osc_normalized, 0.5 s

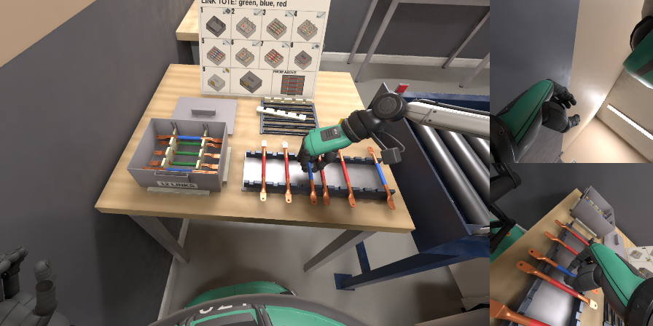R 396 -244 28, -1 0 -100, 23 97 0, 0, tips 15 35 125, 16 58 126, 6 44 75, -10 40 66, -21 39 60. L 205 244 193, 65 -45 61, -16 -87 -46, 21, tips 15 -29 124, 21 -64 126, 4 -65 125, -12 -65 122, -28 -67 110. Base. Head -10 49. Camera 114 -13 481, 58 -11 -81, -17 -99 1

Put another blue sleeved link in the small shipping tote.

[-0.001, -0.001, 0.080, 0.000, 0.000, 0.000, 1.00, 0.006, 0.047, -0.016, 0.010, -0.036, -0.013, 0.005, 0.001, -0.035, 0.001, 0.000, -0.033, 0.006, 0.000, -0.024, 0.000, 0.000, 0.000, 0.000, 0.000, 0.000, 0.57, 0.000, 0.000, 0.000, 0.000, 0.000, 0.000, 0.000, 0.000, 0.000, 0.000, 0.000, 0.000, 0.000, 0.000, 0.000, 0.000, 0.000, 0.000, 0.000, 0.000]
